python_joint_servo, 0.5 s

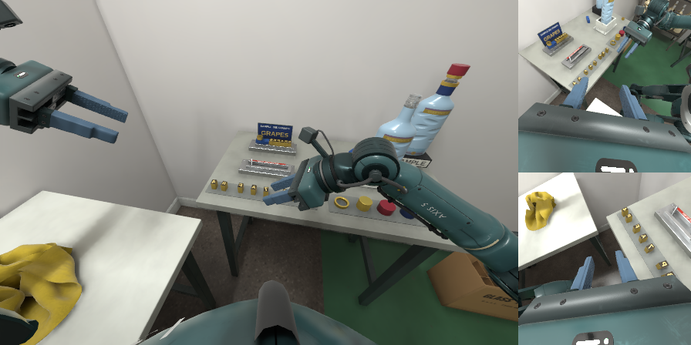R joints 51 39 -50 124 -107 66 2, 409 -8 924, 23 73 -64, 94 -34 -5, 40. L joints 41 62 3 112 116 -94 151, 394 272 1091, 29 -75 -59, -95 -31 -7, 57. Torso joints 302. Base. Camera 114 5 1238, 76 5 -65, 6 -100 0
right.servo_j([0.899, 0.677, -0.874, 2.171, -1.865, 1.154, 0.032])
right.gripper.move(0.040)
left.servo_j([0.721, 1.090, 0.058, 1.958, 2.017, -1.643, 2.641])
left.gripper.move(0.057)
torso.move(0.302)
base.move(0.000, 0.000, 0.000)

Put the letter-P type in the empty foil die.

right.servo_j([0.895, 0.664, -0.892, 2.151, -1.872, 1.154, 0.009])
left.servo_j([0.872, 1.127, -0.075, 1.895, 2.082, -1.730, 2.681])
